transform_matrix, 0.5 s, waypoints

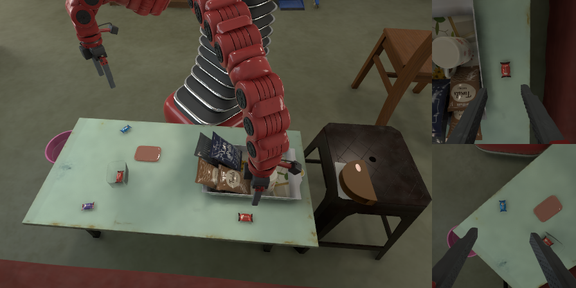R 510 -7 280, 2 0 -100, 0 100 0, 80. L 388 628 190, -1 0 -100, 68 73 -1, 51. Camera 699 818 870, -40 -46 -79, -76 65 0
right matrix: -1.000 -0.001 0.015 0.510 -0.001 1.000 0.005 -0.007 -0.015 0.005 -1.000 0.280; gripper: 0.080
left matrix: -0.730 0.683 -0.008 0.388 0.683 0.730 -0.004 0.628 0.004 -0.008 -1.000 0.190; gripper: 0.051

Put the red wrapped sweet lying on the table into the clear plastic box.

right matrix: -1.000 -0.001 0.016 0.510 0.000 1.000 0.005 -0.007 -0.016 0.005 -1.000 0.280
left matrix: -0.710 0.704 0.000 0.397 0.704 0.710 0.003 0.624 0.002 0.002 -1.000 0.186
